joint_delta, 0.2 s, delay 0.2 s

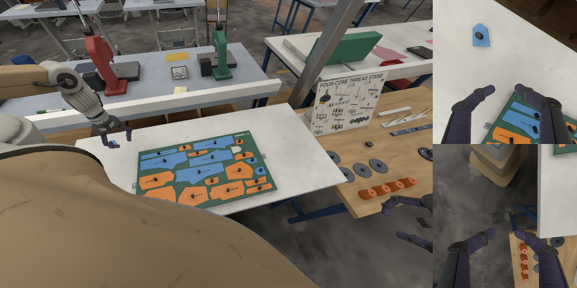R joints 118 55 -122 120 -75 9 119, 328 -356 181, 0 0 -100, 84 54 0, 34, tips 0 -26 146, 0 25 146. L joints 75 96 -97 101 -68 -2 -103, 206 575 73, 0 -1 -100, 95 -32 0, 34, tips 0 26 146, 0 -25 147. Torso joints 567. Base. Head 28 56. Camera 79 34 604, 49 26 -83, 47 -88 0

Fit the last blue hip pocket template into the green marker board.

R500500500499500500500501t500500500i500501500 L466471499222524604584500t500500500i500500500 B500500500
